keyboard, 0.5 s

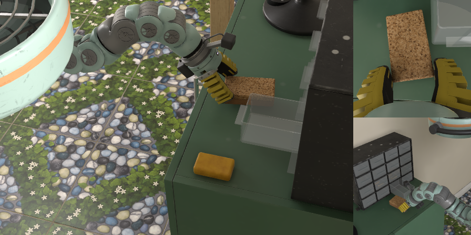R 64 821 871, 61 79 -10, -17 1 -99, 57. Camera 1672, -4 73 69, 100 6 0

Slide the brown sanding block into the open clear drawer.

> a18 r82 s6 i1 e1 j3 x13
